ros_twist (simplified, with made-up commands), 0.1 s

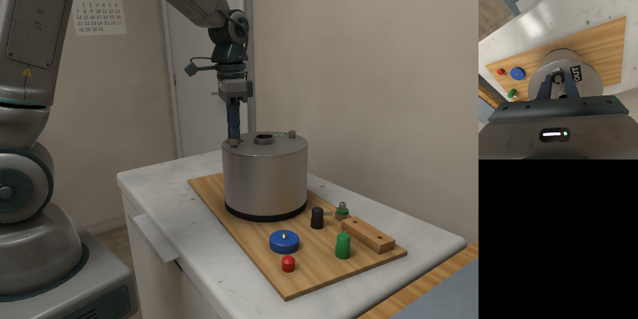R 505 -20 216, 0 0 -100, 54 84 0, 25. Camera -22 -591 416, 65 69 -33, 72 -70 -4

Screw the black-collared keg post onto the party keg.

twist: {linear: {x: 0.001, y: 0.000, z: -0.014}, angular: {x: 0.00, y: 0.00, z: 0.00}}
gripper: {position: 0.000}
